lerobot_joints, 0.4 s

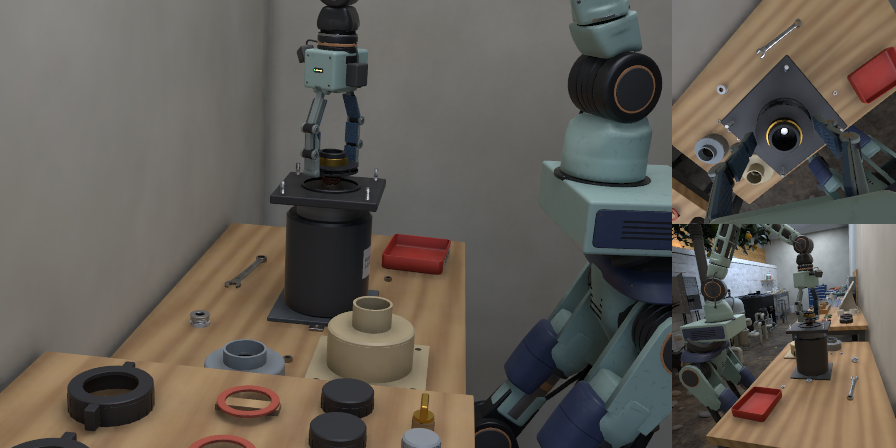R joints -16 20 -28 113 12 50 19, 459 -57 257, 0 0 -100, -61 -80 0, 97. Torso joints 353. Camera 507 1360 571, -4 -96 -28, -100 3 4
{"j1.pos": -16.4, "j2.pos": 20.2, "j3.pos": -28.2, "j4.pos": 112.5, "j5.pos": 12.1, "j6.pos": 50.0, "j7.pos": 19.3, "grip.pos": 70, "t1.pos": 353.2}

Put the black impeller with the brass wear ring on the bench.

{"j1.pos": -24.8, "j2.pos": 22.2, "j3.pos": -38.6, "j4.pos": 112.5, "j5.pos": 17.5, "j6.pos": 51.0, "j7.pos": 64.2, "grip.pos": 70, "t1.pos": 353.4}
